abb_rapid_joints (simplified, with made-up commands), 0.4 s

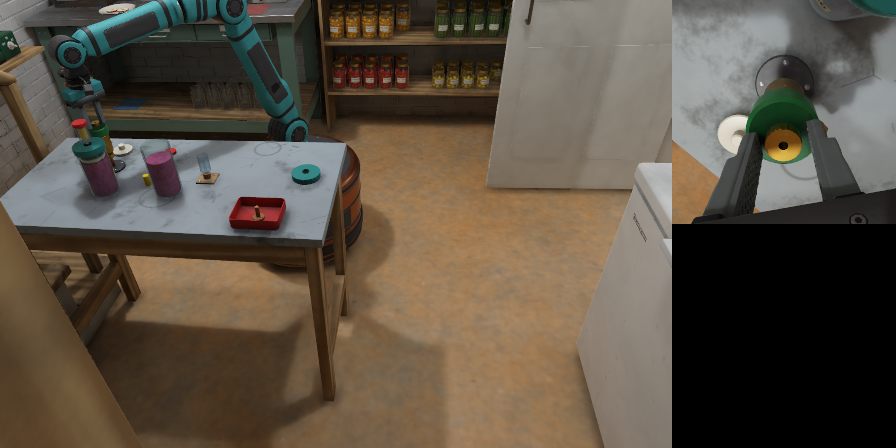R joints 42 14 81 0 85 80, 616 -493 971, 0 1 -100, 85 -52 -1, 35. Base. Camera 2002 437 1674, -78 -10 -62, -9 99 -6
MoveAbsJ [41.7,14.3,81.1,0.2,84.8,79.8], v10, fine, tool0;
g_MoveTo 35.4;
Set_base [0.0,0.0,0.0];

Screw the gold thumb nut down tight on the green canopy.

MoveAbsJ [41.6,14.2,81.3,-0.1,84.6,24.5], v10, fine, tool0;
Set_base [0.1,0.1,0.0];
